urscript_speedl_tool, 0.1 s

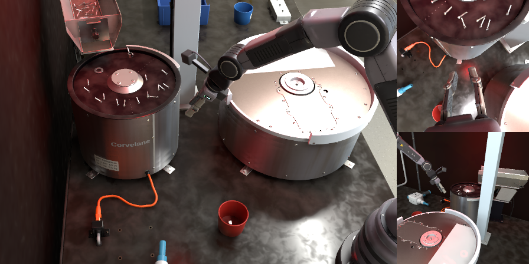R 31 750 796, -41 88 24, 26 -14 96, 22. Camera 1017, 4 73 69, 100 -6 0

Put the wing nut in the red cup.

speedl(in_tool([0.175, 0.137, 0.034, -0.11, 0.32, 0.30]), a=5)
rq_move(193)
